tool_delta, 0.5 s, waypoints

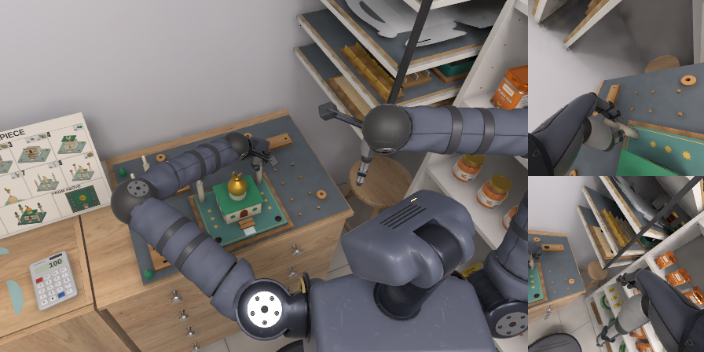R 233 633 536, 0 100 0, 47 0 88, 96, tips 15 -12 123, 21 106 124, 4 106 125, -13 107 122, -28 104 102. L 8 957 786, 2 100 5, -45 5 -89, 10, tips 15 -34 124, 24 -58 125, 6 -59 125, -10 -43 56, -22 -42 51. Base. Camera 1077, 2 79 61, 100 -2 0

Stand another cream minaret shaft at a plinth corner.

R500500499500500500500 L500500505500500500501t500501500i500499500m500499500r500501501l501501500 B500500500
